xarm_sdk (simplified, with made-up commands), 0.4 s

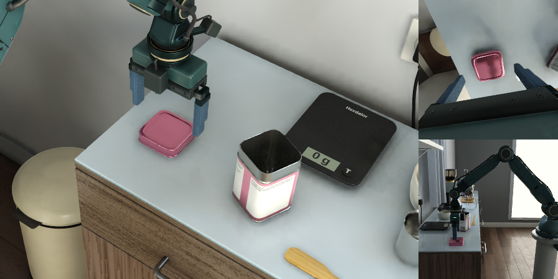R 500 -29 58, 0 0 -100, 0 -100 0, 110. Camera -175 -497 850, 60 34 -72, 55 -83 7
arm.set_servo_cartesian([500.4, -29.4, 57.7, 180.0, 0.0, 0.0])
arm.set_gripper_position(850)

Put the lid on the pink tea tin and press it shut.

arm.set_servo_cartesian([499.8, -30.1, 27.5, 180.0, 0.0, 0.0])
arm.set_gripper_position(757)
